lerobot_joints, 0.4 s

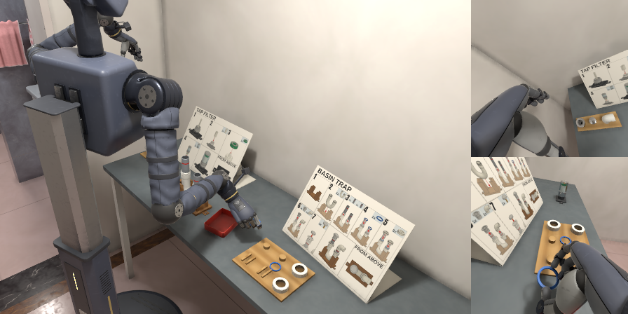R joints -19 12 1 99 -33 -85 138, 319 -439 73, 38 -24 -89, -54 -84 0, 22, tips 17 21 107, 17 72 108, 7 44 68, -10 41 60, -21 40 54. L joints 74 63 -45 124 69 -98 50, 484 272 546, 0 0 -100, -100 0 0, 96, tips 15 12 123, 21 -106 124, 4 -106 125, -13 -107 122, -28 -104 102. Torso joints 919. Base. Camera -703 -885 1001, 77 41 -50, 48 -87 3
{"right_j1.pos": -18.6, "right_j2.pos": 12.2, "right_j3.pos": 1.4, "right_j4.pos": 99.5, "right_j5.pos": -32.7, "right_j6.pos": -84.9, "right_j7.pos": 138.0, "right_grip.pos": 23, "right_thumb_x.pos": 16.7, "right_thumb_y.pos": 21.0, "right_thumb_z.pos": 106.8, "right_index_x.pos": 16.6, "right_index_y.pos": 71.7, "right_index_z.pos": 107.7, "right_middle_x.pos": 6.6, "right_middle_y.pos": 44.0, "right_middle_z.pos": 67.7, "right_ring_x.pos": -10.0, "right_ring_y.pos": 41.2, "right_ring_z.pos": 59.7, "right_little_x.pos": -21.1, "right_little_y.pos": 40.4, "right_little_z.pos": 54.4, "left_j1.pos": 73.5, "left_j2.pos": 62.8, "left_j3.pos": -45.1, "left_j4.pos": 123.5, "left_j5.pos": 69.1, "left_j6.pos": -97.5, "left_j7.pos": 50.2, "left_grip.pos": 100, "left_thumb_x.pos": 15.1, "left_thumb_y.pos": 12.0, "left_thumb_z.pos": 123.1, "left_index_x.pos": 21.1, "left_index_y.pos": -105.7, "left_index_z.pos": 124.2, "left_middle_x.pos": 4.0, "left_middle_y.pos": -106.2, "left_middle_z.pos": 125.3, "left_ring_x.pos": -12.5, "left_ring_y.pos": -106.9, "left_ring_z.pos": 121.5, "left_little_x.pos": -28.1, "left_little_y.pos": -104.4, "left_little_z.pos": 102.2, "t1.pos": 919.1, "forward.pos": 0.0, "left.pos": 0.0, "turn_left.pos": 0.0}

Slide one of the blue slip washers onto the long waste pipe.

{"right_j1.pos": -23.5, "right_j2.pos": 16.7, "right_j3.pos": -4.9, "right_j4.pos": 107.1, "right_j5.pos": -32.0, "right_j6.pos": -79.4, "right_j7.pos": 131.7, "right_grip.pos": 20, "right_thumb_x.pos": 16.7, "right_thumb_y.pos": 22.2, "right_thumb_z.pos": 106.3, "right_index_x.pos": 16.6, "right_index_y.pos": 68.9, "right_index_z.pos": 106.7, "right_middle_x.pos": 6.6, "right_middle_y.pos": 44.0, "right_middle_z.pos": 67.3, "right_ring_x.pos": -9.9, "right_ring_y.pos": 41.5, "right_ring_z.pos": 59.3, "right_little_x.pos": -21.1, "right_little_y.pos": 39.9, "right_little_z.pos": 53.9, "left_j1.pos": 73.5, "left_j2.pos": 62.8, "left_j3.pos": -45.1, "left_j4.pos": 123.5, "left_j5.pos": 69.1, "left_j6.pos": -97.5, "left_j7.pos": 50.2, "left_grip.pos": 100, "left_thumb_x.pos": 15.1, "left_thumb_y.pos": 12.0, "left_thumb_z.pos": 123.1, "left_index_x.pos": 21.1, "left_index_y.pos": -105.7, "left_index_z.pos": 124.2, "left_middle_x.pos": 4.0, "left_middle_y.pos": -106.2, "left_middle_z.pos": 125.3, "left_ring_x.pos": -12.5, "left_ring_y.pos": -106.9, "left_ring_z.pos": 121.5, "left_little_x.pos": -28.1, "left_little_y.pos": -104.4, "left_little_z.pos": 102.2, "t1.pos": 918.8, "forward.pos": -0.1, "left.pos": 0.0, "turn_left.pos": 0.0}
